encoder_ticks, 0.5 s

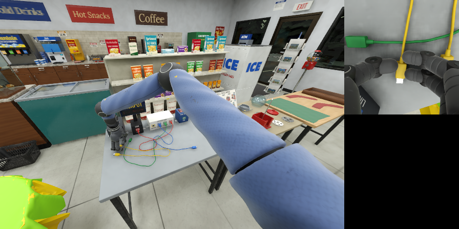R joints 102 -6 -122 76 -61 17 17, 806 201 6, 3 -2 -100, -92 40 -3, 8, tips 0 -17 158, 15 10 161, -15 16 160. Torso joints 701. Base. Head -14 33. Camera 144 -23 686, 81 -20 -55, -24 -97 0
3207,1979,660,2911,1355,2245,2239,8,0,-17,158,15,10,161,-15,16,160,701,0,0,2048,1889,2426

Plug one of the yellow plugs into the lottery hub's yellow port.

3231,1998,684,2944,1344,2234,2267,0,0,-6,152,15,-1,155,-15,6,156,701,0,0,2048,1889,2426
